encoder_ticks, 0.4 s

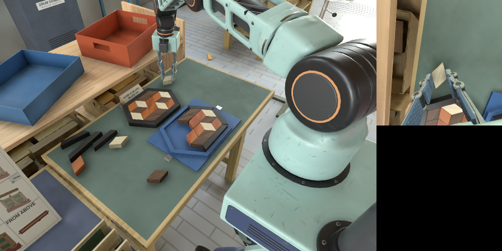R joints 22 78 -13 43 15 60 30, 635 -305 752, 1 1 -100, -89 -46 -1, 33. Torso joints 365. Base. Camera 28 350 1343, 43 -56 -71, -79 -61 0
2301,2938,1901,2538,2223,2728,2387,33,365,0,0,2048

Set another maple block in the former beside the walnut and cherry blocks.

2287,2820,1923,2718,2200,2668,2269,29,365,0,0,2048
